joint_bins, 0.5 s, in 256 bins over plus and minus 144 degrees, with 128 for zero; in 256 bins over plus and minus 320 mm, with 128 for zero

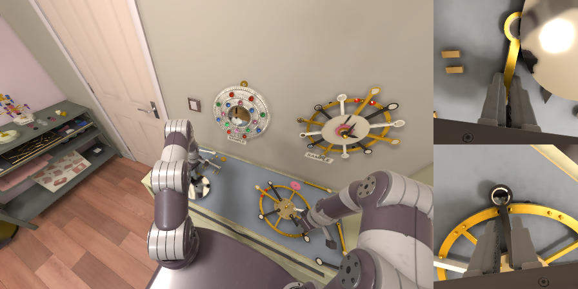R joints 11 20 45 102 -1 13 -53, 362 -247 857, 0 0 -100, -68 73 0, 19. L joints 26 48 21 85 -1 26 51, 448 378 829, 0 0 -100, -97 23 0, 9. Torso joints 728. Base. Camera 18 34 1607, 64 29 -71, 41 -91 0

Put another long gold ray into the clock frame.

145 124 127 133 128 127 84 80 127 130 126 124 128 131 129 0 128 128 128 128
